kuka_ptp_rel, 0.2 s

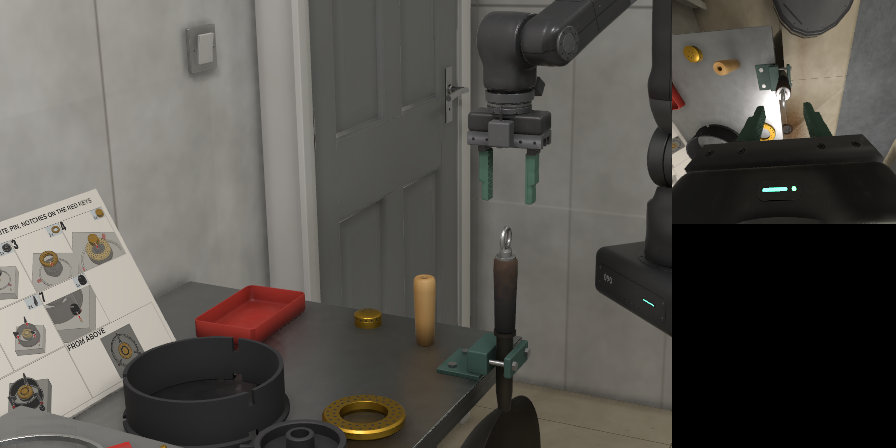R joints -27 21 92 0 68 162, 465 131 284, 0 0 -100, -70 71 0, 55. Torso joints 491. Base. Camera 1131 1500 688, -27 -92 -28, -96 29 -3

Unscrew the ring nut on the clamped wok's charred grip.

PTP_REL {A1 -0.32, A2 1.54, A3 1.60, A4 -0.52, A5 -3.26, A6 0.53}
GRIP(37.8)
